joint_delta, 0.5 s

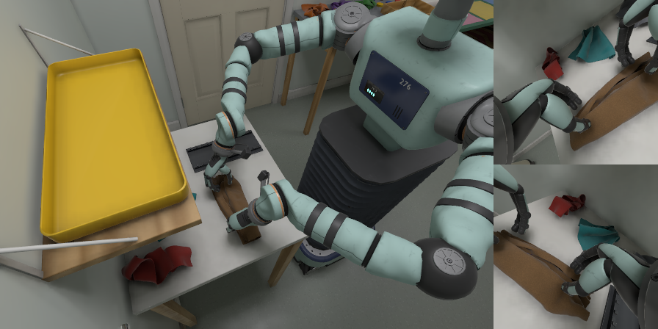R joints 76 41 -75 88 79 -68 92, 559 -55 57, -24 25 -94, 97 3 -24, 28, tips 13 18 105, 18 60 106, 3 57 105. L joints 75 46 -76 93 75 -66 94, 553 78 56, -20 -25 -95, -98 2 20, 29, tips 13 -16 105, 18 -58 106, 4 -57 105. Torso joints 227. Base. Camera 673 336 709, -26 -53 -80, -91 40 3

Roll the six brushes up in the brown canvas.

R497444528375637508424486t501507499i500494499m500496499 L490472522413625530427485t501490499i499507498m500505499
